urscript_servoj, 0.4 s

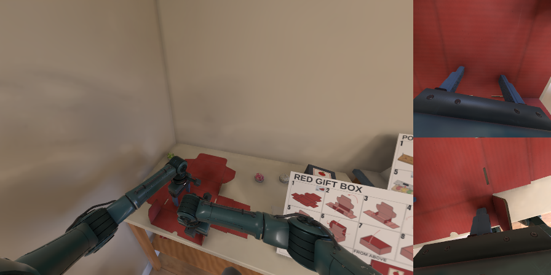R joints 52 -3 -88 79 42 -89 96, 383 87 797, 17 -5 -98, -24 -97 1, 0. L joints 40 21 -43 71 39 -93 -83, 520 194 795, 0 1 -100, -93 38 0, 78. Torso joints 446. Base. Camera 116 12 1396, 84 13 -52, 15 -99 0
servoj([0.9055, -0.0480, -1.5336, 1.3798, 0.7330, -1.5461, 1.6836]) # right
rq_move(255) # right
servoj([0.6979, 0.3638, -0.7420, 1.2422, 0.6792, -1.6157, -1.4559]) # left
rq_move(74) # left
set_torso([0.446])
set_base([0.000, 0.000, 0.0000])

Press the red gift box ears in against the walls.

servoj([0.8647, -0.1515, -1.5197, 1.2681, 0.6901, -1.5548, 1.8171]) # right
servoj([0.6909, 0.3686, -0.7421, 1.2448, 0.6769, -1.6073, -1.4547]) # left
set_torso([0.444])
set_base([0.000, 0.000, 0.0004])
